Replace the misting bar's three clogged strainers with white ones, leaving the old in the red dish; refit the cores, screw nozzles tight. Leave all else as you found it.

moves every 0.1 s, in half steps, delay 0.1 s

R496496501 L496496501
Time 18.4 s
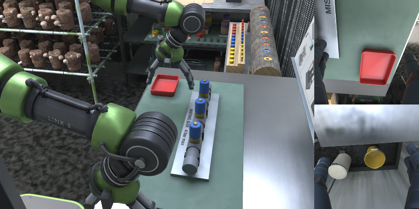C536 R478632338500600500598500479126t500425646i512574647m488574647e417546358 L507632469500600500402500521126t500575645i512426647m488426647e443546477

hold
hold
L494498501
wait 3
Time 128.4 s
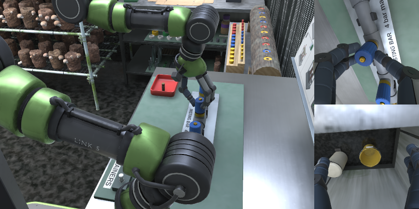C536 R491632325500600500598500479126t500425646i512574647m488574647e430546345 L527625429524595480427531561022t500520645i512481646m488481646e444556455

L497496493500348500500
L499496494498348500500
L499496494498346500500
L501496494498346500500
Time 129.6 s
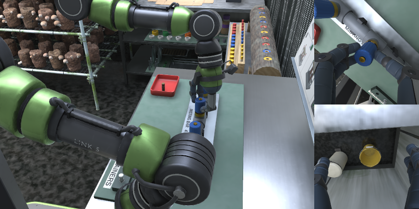C536 R491632325500600500598500479126t500425646i512574647m488574647e430546345 L528625427487595528539531413022t500520645i512481646m488481646e446553454

L498496502500498500500t500502500i500499500m500499500
L496498501500536500500t500503500i500497500m500497500
L492498501500576500500t500503500i500496500m500496500
L490498500500612500500t500503500i500496500m500496500
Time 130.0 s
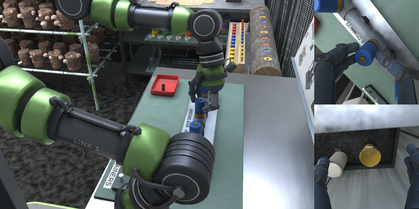C536 R491632325500600500598500479126t500425646i512574647m488574647e430546345 L528624428487595528539531413027t500523645i512479647m488479647e446553454

L488498500500636500500i500496500m500497500
L487498502500648500500
L489500502500650500500t500501500m500498500
L491500505500652502500
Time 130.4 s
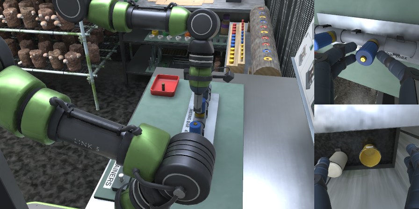C536 R491632325500600500598500479126t500425646i512574647m488574647e430546345 L527624428511595530467532411033t500526645i512475647m488475647e444555454

L493498505500652502500
L493498507500652502500
L495498507500652502500
L497498508500652502500
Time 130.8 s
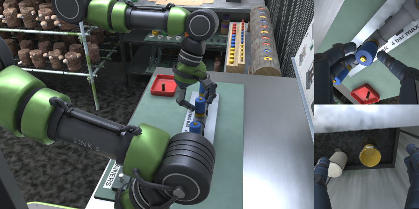C536 R491632325500600500598500479126t500425646i512574647m488574647e430546345 L527625428529595513414532460035t500526645i512474647m488474647e444556454

L497498508500652502500
L499498508500652502500
L499498506500652500500
L501498506500652500500
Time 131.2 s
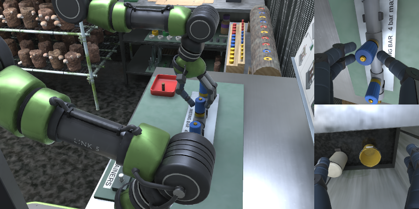C536 R491632325500600500598500479126t500425646i512574647m488574647e430546345 L527625429526595483420531552035t500526645i512474647m488474647e444556455

L501498504500654500500
L504498503502654500500
L504498501502654500500
L504498501500652498500
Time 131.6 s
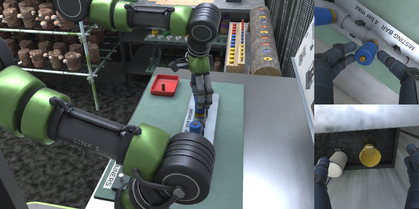C536 R491632325500600500598500479126t500425646i512574647m488574647e430546345 L527625429506595469480532593035t500526645i512474647m488474647e445555455

L502498498500652498500
L502498498500652498500
L500498498500640498500t500496501i500505500m500506500
L500498498500618498500
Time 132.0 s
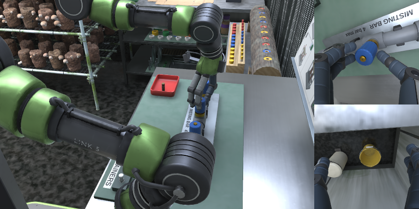C536 R491632325500600500598500479126t500425646i512574647m488574647e430546345 L528625429477595478568531566035t500526645i512475647m488474647e446554455

L500498500500582498500t500495500i500505500m500506500
L500496500500546498500t500494500i500505500m500506500
Lt500497499i500501499m500502499
Lt500493497i500505498m500505498
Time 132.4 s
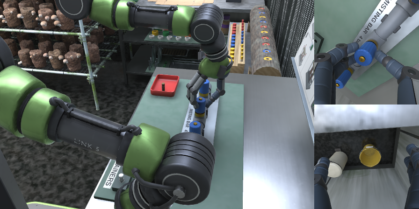C536 R491632325500600500598500479126t500425646i512574647m488574647e430546345 L528625428471595491591531528025t500522646i512479647m488480647e446553454

Lt500489496i500509497m500509497
Lt500487495i500511496m500510496
Li500511497m500510497
Lt500490496i500509497m500509497
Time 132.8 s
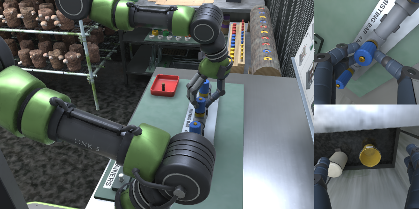C536 R491632325500600500598500479126t500425646i512574647m488574647e430546345 L528625428471595491591531528023t500520645i512480646m488481646e446553454

L496494501t500492498i500507498m500507498
hold
hold
Lt500491497
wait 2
L495494503500474502500
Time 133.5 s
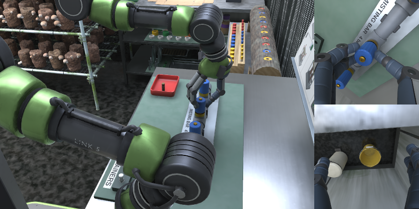C536 R491632325500600500598500479126t500425646i512574647m488574647e429546345 L528625428471595491591530528023t500521645i512480646m488481647e446554454

L495494505500442502500
L493494507500402500500
L491494507500374500500
L491494507500356500500t500491497i500506498
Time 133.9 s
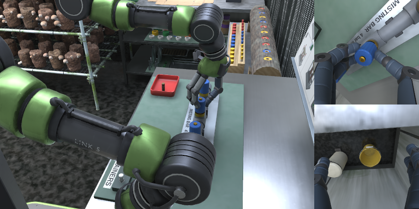C536 R491632325500600500598500479126t500425646i512574647m488574647e429546345 L528625429472595485584531545023t500521645i512481646m488481647e446554454

L489496504500350500500
L489496504500348500500t500489497i500507498m500507498
L489494502500348500500t500491497i500505498m500506498
L490494500500348502500
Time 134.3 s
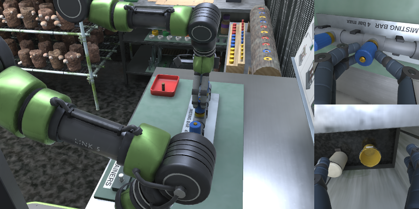C536 R491632325500600500598500479126t500425646i512574647m488574647e429546345 L527625429496595469513531594023t500521645i512481646m488481647e444555455

L490494498500348502500i500506498
L490496496500348502500t500490497i500507498m500508497
L491496494500348500500t500489496i500508497m500509497
L493494495500348500500t500490497i500507498m500508497
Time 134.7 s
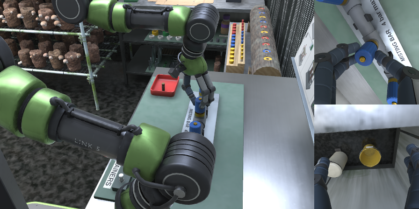C536 R491632325500600500598500479126t500425646i512574647m488574647e429546345 L527624429519595475443532576023t500521645i512481646m488481647e443556455

L495494495500348500500t500491497i500506498m500506497
L497494495500348502500t500490497i500507498m500508497
L499494494500346500500t500491497i500506498m500507498
L501494494498346500500t500490497i500507498
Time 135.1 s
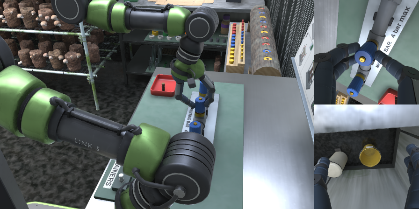C536 R491632325500600500598500479126t500425646i512574647m488574647e429546345 L527624428531595503405531493023t500521645i512481646m488481646e443556454

L501494496498346500500t500489496m500508497
L502494498498348500500t500488496i500508497m500509497
L504494499500348500500
L504496501500348500500
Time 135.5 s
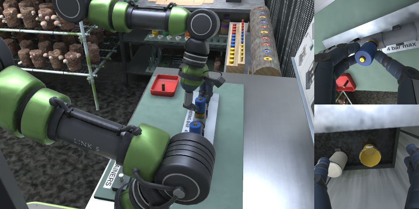C536 R491632325500600500598500479126t500425646i512574647m488574647e429546345 L527624428517595526447531421023t500521645i512481646m488481646e444555454

L504494501500352498500
L502492502500370498500
L500492502500396498500
L500490502500436498500
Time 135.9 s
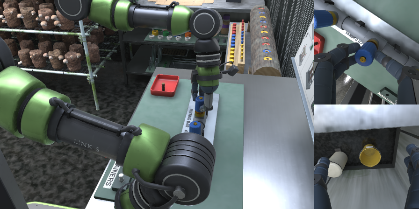C536 R491632325500600500598500479126t500425646i512574647m488574647e429546345 L528624427491595530525531408022t500521645i512481646m488482646e446553453

L498486502t500490497i500506498m500507498
L495488503500490500500t500492498i500505499m500506498
hold
hold
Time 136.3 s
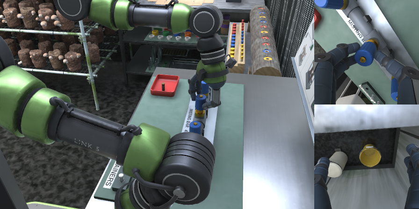C536 R491632325500600500598500479126t500425646i512574647m488574647e430546345 L528622427484595527550531419022t500521645i512481646m488481646e445554454

hold
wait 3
L498500500
hold
hold
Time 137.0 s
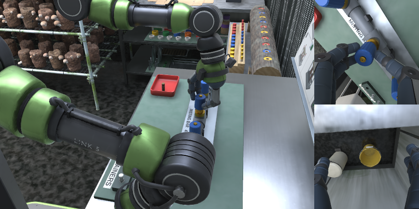C536 R491632325500600500598500479126t500425646i512574647m488574647e430546345 L528622428483595526550531420023t500521645i512481646m488481646e445554454

hold
L496496501497500495500
L495494503493500493500
L495490503493500493500
L497482504
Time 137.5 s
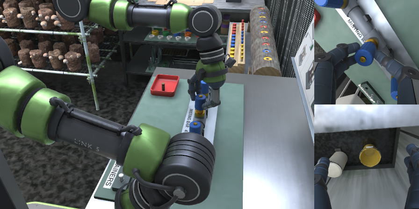C536 R491632325500600500598500479126t500425646i512574647m488574647e430546345 L528622427485596525551529419023t500521645i512481646m488481646e444555454

L498474502498500498500
L498468502
L496468499
L490472500
